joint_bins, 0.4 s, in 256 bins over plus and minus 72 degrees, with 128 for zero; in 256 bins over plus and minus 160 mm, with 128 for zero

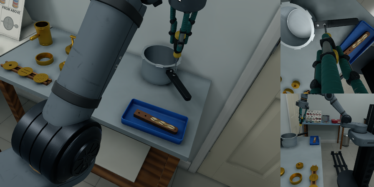R joints 29 -21 34 57 -27 92 -26, 679 -143 256, 21 -2 -98, -16 -99 -1, 31. Torso joints 718. Base. Camera 66 -242 592, 68 23 -69, 41 -91 10

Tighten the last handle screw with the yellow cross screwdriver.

127 129 127 131 129 125 144 0 128 128 128 128
